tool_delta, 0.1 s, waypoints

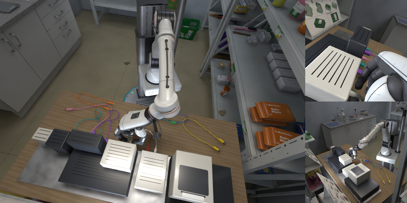R -68 706 248, -6 96 -27, -98 0 20, 9, tips 25 45 155, 25 89 157, 9 62 103, -14 58 92, -31 56 83. Base. Camera 810, 5 82 57, 100 -5 0

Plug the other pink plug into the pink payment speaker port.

R456532455496501511499t499500500i500500500m500500502r500500500l501500501 B500500500
